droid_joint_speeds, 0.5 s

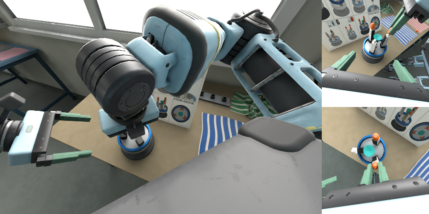R joints 131 19 -84 126 94 -95 108, 362 -30 995, 21 1 -98, -1 -100 -1, 17. L joints 119 62 -89 126 120 -46 -39, 411 107 989, -1 -78 -62, -100 2 0, 108. Torso joints 381. Base. Head -25 50. Camera 193 -32 1279, 58 -27 -77, -42 -91 0

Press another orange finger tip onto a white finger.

[0.00, 0.00, -0.03, 0.00, -0.02, 0.02, 0.00, 0.90, 0.00, 0.00, 0.00, 0.00, 0.00, 0.00, 0.00, 0.01, 0.000, 0.000, 0.000, 0.000, 0.00, 0.00]
